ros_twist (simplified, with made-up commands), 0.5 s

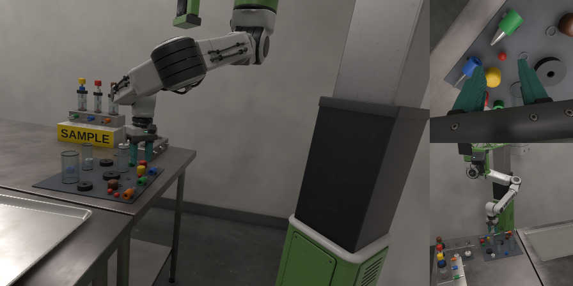R 485 296 78, 0 0 -100, -22 97 0, 46. Base. Camera -314 545 373, 79 -56 -24, -55 -83 12

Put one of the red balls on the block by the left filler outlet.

twist: {linear: {x: -0.001, y: 0.001, z: -0.007}, angular: {x: 0.00, y: 0.00, z: -0.08}}
gripper: {position: 0.027}
cmd_vel: {linear: {x: 0.000, y: 0.000}, angular: {z: 0.000}}
